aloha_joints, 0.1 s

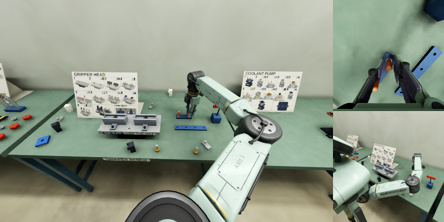R joints 54 96 -87 81 -85 94 87, 800 -139 42, 0 0 -100, -87 -50 0, 27. Torso joints 621. Base. Head 1 41. Camera 240 2 539, 76 2 -65, 2 -100 0
[0.944, 1.678, -1.518, 1.407, -1.475, 1.642, 1.521, 0.23, 0.621, 0.000, 0.000, 0.000, 0.025, 0.714]

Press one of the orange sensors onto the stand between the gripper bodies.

[0.944, 1.679, -1.517, 1.407, -1.474, 1.643, 1.512, 0.00, 0.621, 0.000, 0.000, 0.000, 0.026, 0.714]
